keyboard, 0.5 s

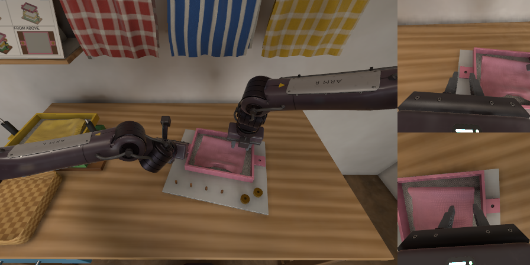R 158 522 414, 5 97 23, 98 0 -21, 42. L -76 500 406, 15 67 73, 98 1 -21, 26. Base. Head 0 47. Camera 595, 0 73 68, 100 0 0

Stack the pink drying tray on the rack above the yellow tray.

R> d28 r12 s25 i16 l4 x12 L> d22 f7 w7
